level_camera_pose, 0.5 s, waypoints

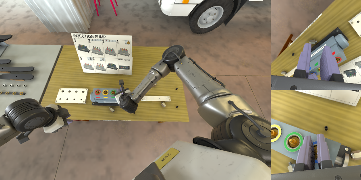R -100 613 243, -37 62 69, 88 1 47, 10. L -318 472 43, 0 100 0, -56 0 83, 20. Base. Camera 791, 0 93 38, 100 0 0
R475653311463562569588501547010 L420618261500600500444500583020 B500500500

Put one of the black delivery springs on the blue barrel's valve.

R475653311463562569588501547021
